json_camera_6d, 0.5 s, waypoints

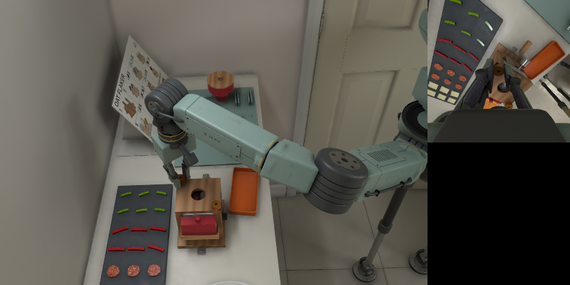R -82 81 1056, 5 68 73, 83 -43 34, 20. Camera 1728, -5 -69 -73
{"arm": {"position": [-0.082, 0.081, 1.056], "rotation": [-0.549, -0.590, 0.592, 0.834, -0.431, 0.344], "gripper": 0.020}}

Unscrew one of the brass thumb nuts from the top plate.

{"arm": {"position": [-0.082, 0.080, 1.053], "rotation": [-0.549, -0.590, 0.592, 0.834, -0.430, 0.344], "gripper": 0.036}}
